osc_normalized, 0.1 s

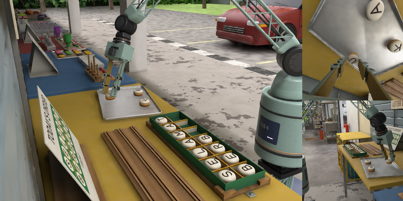R 820 -402 64, 37 20 -91, -48 88 0, 48. Camera 1198 912 532, -39 -85 -36, -91 42 -1

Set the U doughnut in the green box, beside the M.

[-0.021, 0.063, 0.064, -0.001, -0.001, 0.013, 0.46]
